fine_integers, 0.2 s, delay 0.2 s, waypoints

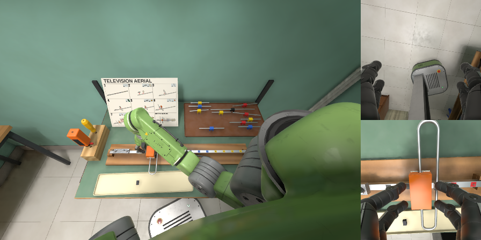R 427 -13 95, 1 0 -100, -42 -91 0, 47, tips 18 -32 146, 18 31 146, -18 32 146, -18 -31 147. L 19 541 134, 0 0 -100, 96 -28 0, 126, tips 18 74 147, 18 -74 147, -18 -74 147, -18 74 147. Base. Head -25 55. Camera 97 -29 764, 52 -24 -82, -42 -91 0
42688,-1292,9458,30645,-6826,101,4704,1843,-3170,14631,1842,3134,14636,-1842,3153,14647,-1842,-3141,14667,1937,54125,13420,-25124,-18816,-19,12610,1842,7400,14657,1842,-7407,14654,-1842,-7407,14654,-1842,7408,14654,0,0,0,-4359,9611

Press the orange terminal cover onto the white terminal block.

42688,-1283,9456,30664,-6690,94,2180,1843,-1885,14587,1842,1772,14544,-1842,1792,14555,-1842,-1694,14575,1954,54123,13420,-25151,-18794,-61,12610,1842,7401,14657,1842,-7408,14653,-1842,-7408,14653,-1842,7408,14653,37,-15,-7,-4357,9610
